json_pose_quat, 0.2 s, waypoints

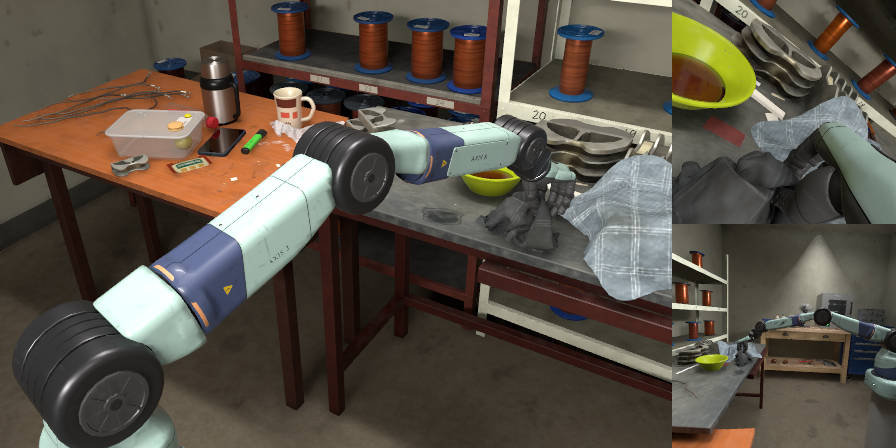R 868 -210 804, 12 -3 -99, 97 -23 13, 0, tips 15 38 124, 21 53 127, 5 53 126, -13 47 121, -28 49 110. Camera -257 -509 1471, 70 48 -53, 55 -84 -4
{"arm": {"position": [0.868, -0.210, 0.804], "rotation": [0.049, 0.782, 0.620, 0.040], "gripper": 0.000, "thumb": [0.015, 0.038, 0.124], "index": [0.021, 0.053, 0.127], "middle": [0.005, 0.053, 0.126], "ring": [-0.013, 0.047, 0.121], "little": [-0.028, 0.049, 0.110]}}

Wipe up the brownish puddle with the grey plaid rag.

{"arm": {"position": [0.869, -0.216, 0.784], "rotation": [0.049, 0.785, 0.617, 0.040], "thumb": [0.021, 0.081, 0.099], "index": [0.018, 0.024, 0.111], "middle": [0.005, 0.037, 0.118], "ring": [-0.013, 0.048, 0.121]}}
